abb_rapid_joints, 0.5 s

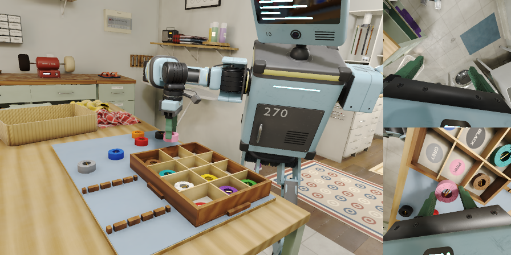R joints 109 89 -79 125 -86 96 -54, 356 -432 992, 0 0 -100, 100 -1 0, 53. L joints 9 135 32 100 -46 92 -150, 419 345 1223, 0 0 -100, 0 100 0, 110. Torso joints 433. Base. Camera 1200 -236 1278, -95 -14 -29, -17 98 8
T_ROB_R: MoveAbsJ [109.3,89.3,-79.2,124.6,-86.3,95.6,-54.1], vmax, fine, tool0;
T_ROB_R: g_MoveTo 53.4;
T_ROB_L: MoveAbsJ [9.5,134.8,32.1,100.1,-45.7,92.0,-150.4], vmax, fine, tool0;
T_ROB_L: g_MoveTo 110.0;
Set_torso [432.9];
Set_base [0.0,0.0,0.0];

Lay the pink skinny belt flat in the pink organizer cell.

T_ROB_R: MoveAbsJ [107.0,79.4,-79.4,120.3,-89.1,94.2,-51.2], vmax, fine, tool0;
T_ROB_R: g_MoveTo 43.5;
T_ROB_L: MoveAbsJ [9.5,134.7,32.1,100.1,-45.7,92.0,-150.4], vmax, fine, tool0;
Set_base [-0.1,0.1,0.0];
